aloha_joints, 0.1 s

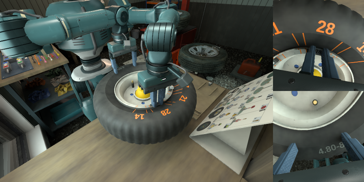R joints 101 4 -89 106 -79 88 -78, 311 67 224, 1 1 -100, -2 -100 -1, 90. L joints 96 10 -91 60 -86 92 -140, 562 43 215, 2 0 -100, -18 -98 -1, 14. Torso joints 438. Base. Camera 780 -166 526, -64 39 -66, 56 83 -6
[1.673, 0.172, -1.592, 1.051, -1.495, 1.607, -2.445, 0.13, 1.771, 0.072, -1.559, 1.841, -1.377, 1.537, -1.357, 0.82, 0.438, 0.000, 0.000, 0.000]

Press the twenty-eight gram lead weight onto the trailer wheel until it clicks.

[1.631, 0.164, -1.608, 1.018, -1.496, 1.585, -2.470, 0.08, 1.749, 0.067, -1.583, 1.827, -1.387, 1.529, -1.378, 0.82, 0.434, 0.000, 0.000, 0.000]
